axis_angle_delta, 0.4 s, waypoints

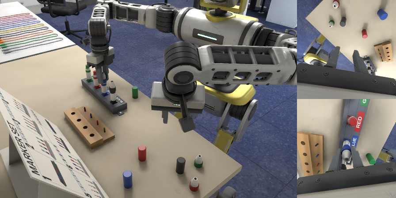R 336 -311 105, 0 -1 -100, -97 -23 0, 24. L 453 123 209, -31 -22 -92, 58 -82 0, 35. Base. Camera 854 387 601, -62 -54 -57, -66 75 1

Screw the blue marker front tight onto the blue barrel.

right position: 0.0 0.0 -0.3; rotation: 0.01 -0.01 -1.00 49.5; gripper: 1.4
left position: 0.0 0.0 0.0
base: 0.0 0.0 0.0
